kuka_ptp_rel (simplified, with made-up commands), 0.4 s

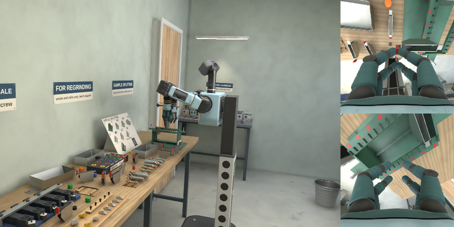R joints 94 63 -93 120 -92 88 -91, 425 -236 202, 5 -2 -100, 84 -53 6, 22, tips 19 -19 131, 19 20 131, -19 18 131, -19 -19 131. L joints 114 21 -104 107 -69 73 -9, 391 -10 251, 0 -10 -99, 0 -99 10, 0, tips 19 7 130, 19 -8 131, -19 -5 130, -19 5 130. Torso joints 780. Base. Camera -286 2129 623, 29 -95 -14, -95 -30 5

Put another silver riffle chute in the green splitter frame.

R: PTP_REL {A1 -2.61, A2 12.55, A3 -0.67, A4 5.87, A5 -0.76, A6 -1.47, A7 -28.39}
R: GRIP(22.8)
L: PTP_REL {A1 -4.20, A2 -21.27, A3 0.87, A4 -29.95, A5 1.39, A6 6.46, A7 -7.00}
